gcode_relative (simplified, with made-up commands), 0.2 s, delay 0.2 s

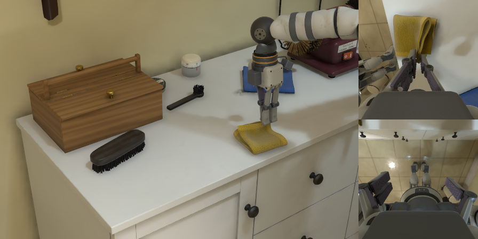R 280 26 271, 0 0 -100, 0 -100 0, 120. L 507 307 59, -15 1 -99, 99 -4 -15, 9. Camera -424 1227 814, 71 -49 -51, -57 -82 -1

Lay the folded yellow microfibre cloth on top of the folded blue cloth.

T2 G91 G1 X0.8 Y-0.3 Z0.1 A0.0 B0.0 C0.0 S38.2
